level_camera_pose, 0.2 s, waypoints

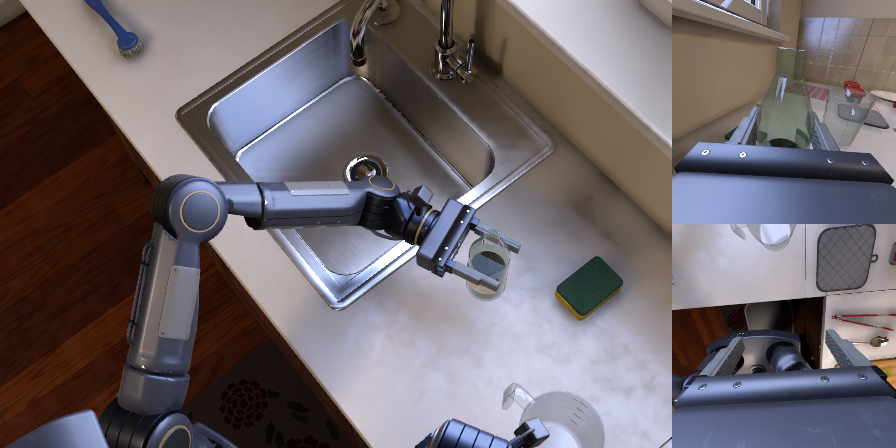R 44 1160 189, 0 100 0, 61 0 -80, 110. L 133 1366 574, 86 0 -51, -51 1 -86, 60. Camera 1523, -8 90 43, 100 9 0
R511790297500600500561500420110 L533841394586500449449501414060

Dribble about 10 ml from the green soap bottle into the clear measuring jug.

L535833384590505456456505411054
